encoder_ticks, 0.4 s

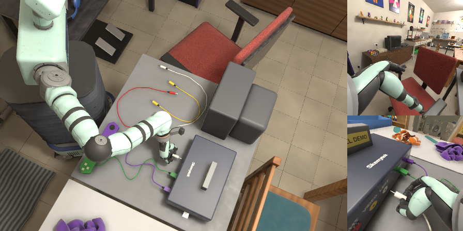R joints 82 85 -92 104 -148 96 -26, 511 -473 31, 52 -8 -85, -53 -81 -25, 2, tips 16 28 90, 16 48 92, 5 38 53. L joints 7 85 18 134 80 -60 113, 480 280 235, 36 -67 -65, -89 -45 -3, 81, tips 13 10 103, 18 -89 104, 3 -89 105. Torso joints 184. Base. Camera 398 -811 1305, 10 38 -92, 99 -13 5
2980,3018,997,3236,364,3141,1750,2,16,28,90,16,48,92,5,38,53,2131,3016,2253,3573,2955,1368,3338,81,13,10,103,18,-89,104,3,-89,105,184,0,0,2048

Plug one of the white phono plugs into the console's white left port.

2980,3018,997,3236,364,3141,1751,0,16,31,89,16,45,90,5,37,55,2131,3016,2253,3573,2955,1368,3338,81,13,10,103,18,-89,104,3,-89,105,184,0,0,2048
